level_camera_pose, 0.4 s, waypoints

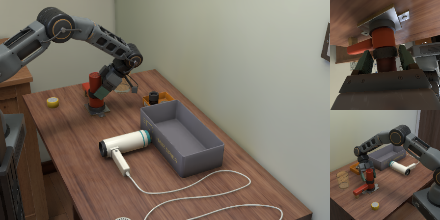R -231 836 1531, -66 74 -10, 15 0 -99, 66. Base. Camera 919, 1 51 86, 100 -3 0
R442709633434574490515500401066 B500500500

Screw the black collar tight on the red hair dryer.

R441709635462574445583500444066
